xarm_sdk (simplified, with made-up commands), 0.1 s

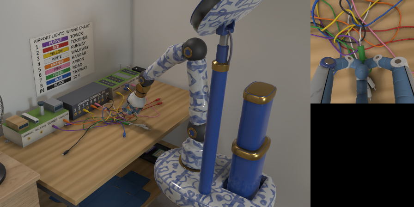R 475 -59 51, 39 -6 -92, -62 -75 -22, 11, tips 0 -8 131, 10 7 131, 18 -11 96. Base. Camera -513 1217 960, 49 -74 -46, -82 -57 4
arm.set_servo_cartesian([475.0, -58.8, 51.1, -166.8, -19.3, -43.9])
arm.set_gripper_position(64)
arm.move_thumb(0.0, -7.7, 130.7)
arm.move_index(9.9, 6.9, 130.9)
arm.move_middle(17.5, -10.5, 95.5)
base.move(0.0, 0.0, 0.0)

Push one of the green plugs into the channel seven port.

arm.set_servo_cartesian([527.9, -86.8, 52.0, -166.0, -21.6, -44.3])
arm.set_gripper_position(45)
arm.move_thumb(0.0, -4.7, 128.6)
arm.move_index(8.2, 3.7, 128.8)
arm.move_middle(17.6, -10.5, 95.3)
